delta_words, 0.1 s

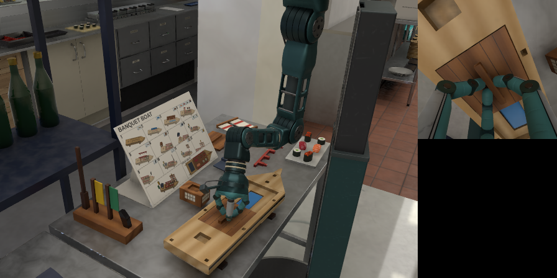R 80 751 947, -4 100 7, 15 -6 99, 13, tips 0 -13 148, 17 10 150, -10 6 148. Base. Camera 831, 1 46 89, 100 -2 0

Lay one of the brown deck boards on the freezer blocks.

R down 1 tipaway 0 open 32t500480504i510506502m482511505 B500500500
